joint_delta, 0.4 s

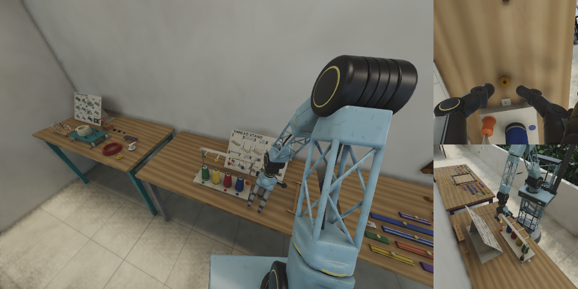R joints 13 28 7 131 -8 22 -147, 533 -56 37, 0 1 -100, -84 55 1, 40, tips 0 -33 176, 30 125 157, 0 30 178, -30 125 157. Torso joints 487. Base. Camera 25 206 827, 77 3 -64, 3 -100 0

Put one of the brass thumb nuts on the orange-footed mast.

R476537473499517461485499t500500500i500500500m500500501r500500500 B500500500
